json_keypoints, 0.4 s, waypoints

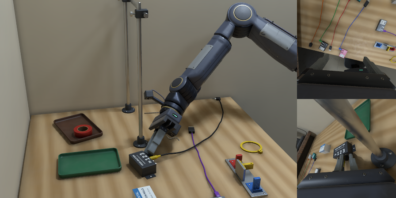R 644 -248 29, 69 50 -52, 11 -78 -62, 16. L 444 232 245, 0 0 -100, 0 -100 0, 110. Base. Camera 990 642 614, -33 -85 -41, -93 36 -1
{"right": {"points": [561.0, -308.4, 91.3, 642.3, -234.0, 40.5, 646.1, -262.4, 18.1]}, "left": {"points": [443.9, 231.8, 364.5, 443.7, 166.9, 244.5, 443.6, 296.9, 244.6]}, "base": [0.0, 0.0, 0.000]}

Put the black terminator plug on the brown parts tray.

{"right": {"points": [563.8, -305.9, 89.9, 645.7, -238.3, 33.2, 647.8, -254.2, 20.7]}, "left": {"points": [443.6, 232.4, 364.1, 443.5, 167.4, 244.1, 443.5, 297.4, 244.1]}, "base": [0.0, 0.2, 0.001]}
